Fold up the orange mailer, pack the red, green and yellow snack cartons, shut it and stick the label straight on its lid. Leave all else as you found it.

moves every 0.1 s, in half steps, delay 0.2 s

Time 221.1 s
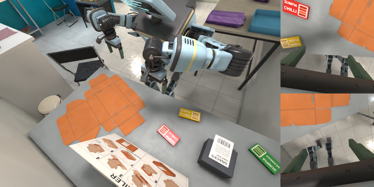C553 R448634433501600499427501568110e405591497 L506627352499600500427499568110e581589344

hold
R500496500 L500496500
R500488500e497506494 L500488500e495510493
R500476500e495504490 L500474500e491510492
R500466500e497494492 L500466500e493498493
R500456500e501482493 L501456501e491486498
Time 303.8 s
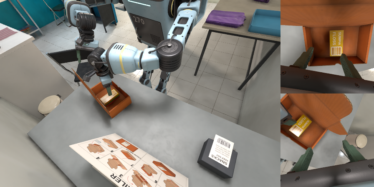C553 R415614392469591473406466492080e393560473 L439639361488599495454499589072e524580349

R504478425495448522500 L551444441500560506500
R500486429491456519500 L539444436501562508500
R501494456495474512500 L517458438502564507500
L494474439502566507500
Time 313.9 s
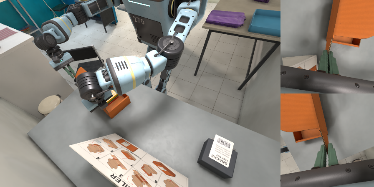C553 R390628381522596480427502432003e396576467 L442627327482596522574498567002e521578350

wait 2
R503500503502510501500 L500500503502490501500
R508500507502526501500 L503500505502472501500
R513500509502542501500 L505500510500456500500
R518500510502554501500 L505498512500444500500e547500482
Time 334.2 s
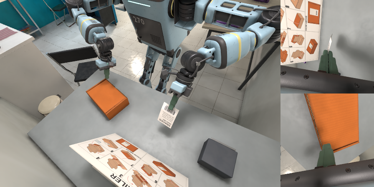C553 R433645390477595479431469435000e402564459 L522628318463582456552557564000e613570364

L405500555499504502500
L405498552499504502500
L405504555500504500500
L405502555499504502500
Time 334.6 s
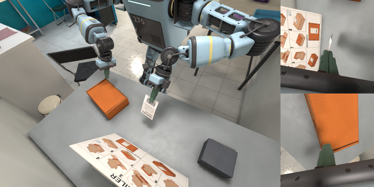C553 R434645390477595479431469435000e402564459 L501627330461581456553559561000e597574352

L405502555499504502500e389514470
L403502554499504502500
R496500499501500498500 L403502554499506502500
R476500498499498489500 L405504555
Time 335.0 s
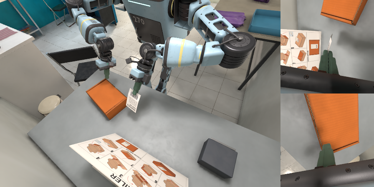C553 R434645390477595479431469435000e402564459 L478628344459580457555560559000e574578344

R453500494497498479500 L406504554497504500500
R431500494496498470500 L405504555497504500500e389508513
R421498490495496466500 L402504556499504502500e391506519
R417498489496496465500 L403504554499504502500e394506528
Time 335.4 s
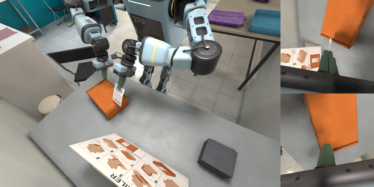C553 R430645390483596478430472435000e398565464 L460628354457580458556560557000e549582343

R421500490496496465500 L407506552499504502500e400510533
R428496491495498469500 L418502546e415506535
R443500493495498475500 L433502538499502502500
R467496495497498485500 L462500523
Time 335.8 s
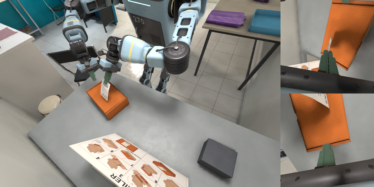C553 R411645387510596475426491433000e392572475 L436629367456579458557561554000e526583349

R490502499 L488502508
hold
hold
hold
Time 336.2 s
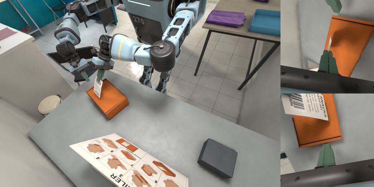C553 R403645386523594474426499433000e391576477 L427630373455579458558562554000e516584353

hold
L501516498500502500500
R504500495 L500532497
R518506473 L500540500
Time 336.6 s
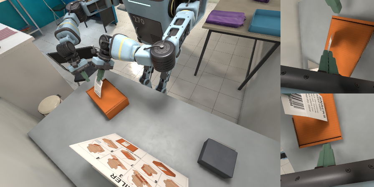C553 R403645386522594474426499433000e391576477 L427630373455579458558562553000e517584353

R533512446 L500538503
R547518424 L508536507
R553522417e559514416 L512530508
R550528427500502503500 L514528512
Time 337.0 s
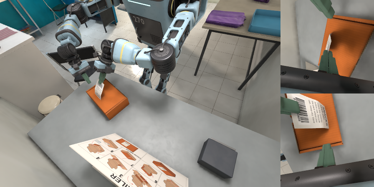C553 R405645382522594474426499433000e394578471 L427636373454579458558562553000e517588354

R539534446 L514528512
R526536467 L511528512500502500500
R514534483498500499500 L509530511e504510501
R507526492 L508528507e503508503
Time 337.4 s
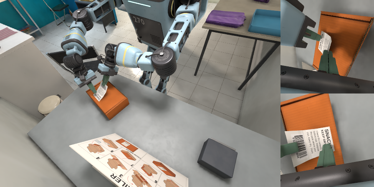C553 R417652365521594474426498433000e407582455 L430644375454578458558562553000e518592354

R501518498 L506522505
R500510500
L502506501
hold
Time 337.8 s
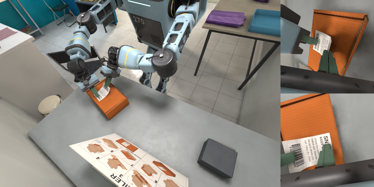C553 R419657363522594473425498433000e411585452 L431649376454578458558562552000e519594355

hold
L502500501501500498522
hold
L500498500
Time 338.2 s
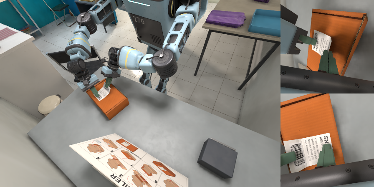C553 R419657363522594473425498433000e411586452 L432650377454578458558562552000e519595355

hold
L500498500
L508498507
L517496514
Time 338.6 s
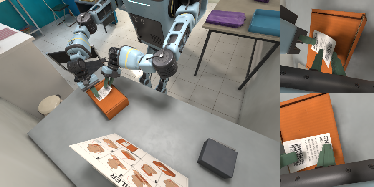C553 R419657363522594473425498433000e411586452 L432650377454579459559562553022e519595355

L527494521
L534492522
L553488512503500497500
L569484499505500494500
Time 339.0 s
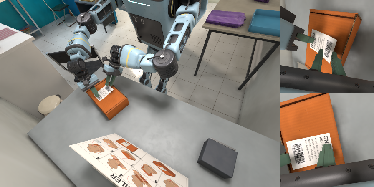C553 R419657363522594473425498433000e411586452 L435649380454579459559561553022e520595355

L573482489507498492500
L564484487505498494500e551480475
L536492492504500495500
hold
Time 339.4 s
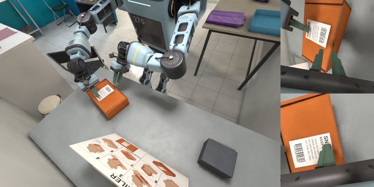C553 R419657363522594473425498433000e410586452 L449646381457582461560558555022e529594350

hold
hold
hold
L500500497
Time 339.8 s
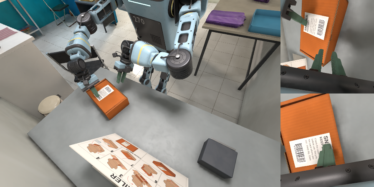C553 R419657363522594473425498433000e411586452 L454645380459583462562556556022e533592348

R502504501500500500528
R502494501
R509486508
R523480520
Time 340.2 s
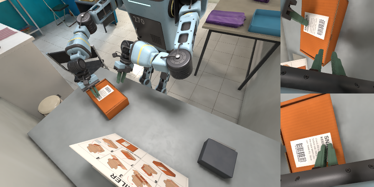C553 R419657363522594473425498433013e410585453 L454645380459583462562556556022e533592348

R537486534
R547494546e465478531
R543504542
R526514525
